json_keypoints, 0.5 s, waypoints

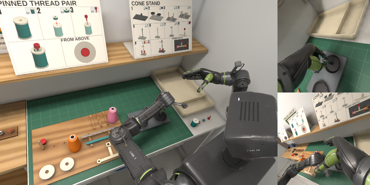R 357 -202 1183, 16 89 -42, 99 -17 0, 96, tips 15 -12 123, 21 106 124, 4 106 125, -13 107 122, -28 104 102. L 442 -175 896, 1 1 -100, -68 74 0, 0, tips 9 -35 125, 22 -55 126, 7 -45 69, -10 -42 61, -22 -41 56. Base. Camera 43 415 1681, 53 -48 -70, -56 -81 14
{"right": {"points": [338.1, -309.0, 1232.8, 299.7, -191.7, 1182.5, 414.0, -211.5, 1182.8], "thumb": [15.0, -12.0, 123.1], "index": [21.1, 105.7, 124.2], "middle": [4.0, 106.2, 125.3], "ring": [-12.5, 106.7, 121.6], "little": [-28.1, 104.4, 102.2]}, "left": {"points": [440.6, -175.7, 1015.9, 435.0, -167.5, 895.9, 448.5, -182.3, 895.9], "thumb": [9.4, -35.2, 124.8], "index": [22.2, -55.0, 126.3], "middle": [6.6, -44.7, 69.5], "ring": [-10.0, -42.3, 61.4], "little": [-22.2, -41.2, 56.0]}, "base": [0.0, 0.0, 0.000]}

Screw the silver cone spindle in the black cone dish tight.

{"right": {"points": [339.1, -309.3, 1232.4, 300.1, -191.9, 1182.6, 414.5, -211.3, 1182.6], "thumb": [14.9, -11.9, 123.1], "index": [21.1, 105.6, 124.3], "middle": [3.9, 106.2, 125.3], "ring": [-12.6, 106.7, 121.6], "little": [-28.2, 104.3, 102.2]}, "left": {"points": [441.7, -175.2, 1015.8, 435.0, -167.2, 895.8, 449.3, -182.8, 895.9], "thumb": [3.4, -33.8, 124.0], "index": [27.1, -57.1, 125.4], "middle": [6.6, -44.6, 68.7], "little": [-21.7, -41.2, 55.2]}, "base": [0.4, 0.0, 0.000]}
